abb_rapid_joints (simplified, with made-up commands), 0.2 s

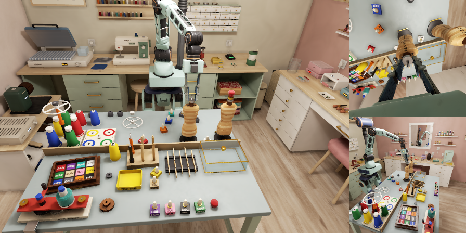R joints 13 21 35 96 -21 54 29, 566 117 1148, 26 0 -96, 0 100 0, 33. Torso joints 419. Base. Camera 1508 -73 1683, -82 9 -57, 9 100 3
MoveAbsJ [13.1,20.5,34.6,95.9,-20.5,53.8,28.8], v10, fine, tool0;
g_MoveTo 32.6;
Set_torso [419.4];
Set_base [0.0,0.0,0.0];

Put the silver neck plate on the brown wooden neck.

MoveAbsJ [13.4,20.7,34.8,95.8,-20.0,53.8,28.3], v10, fine, tool0;
g_MoveTo 43.9;
